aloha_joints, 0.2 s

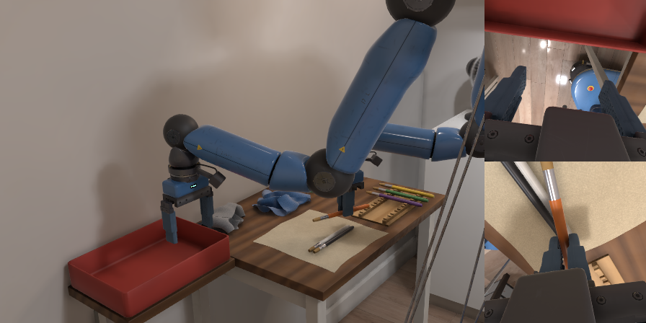R joints -26 2 96 0 -97 -44, 409 -53 62, 0 0 -100, 94 -34 0, 11. L joints 25 19 90 0 -109 -25, 504 409 156, 0 0 -100, 0 -100 0, 94. Torso joints 738. Base. Camera -393 1121 702, 67 -66 -33, -71 -70 -5
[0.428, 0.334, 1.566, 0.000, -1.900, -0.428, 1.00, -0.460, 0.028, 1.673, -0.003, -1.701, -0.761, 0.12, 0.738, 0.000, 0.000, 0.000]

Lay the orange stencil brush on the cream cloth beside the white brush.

[0.428, 0.335, 1.564, 0.000, -1.899, -0.428, 1.00, -0.508, 0.072, 1.595, 0.001, -1.670, -0.861, 0.09, 0.738, 0.000, 0.000, 0.000]
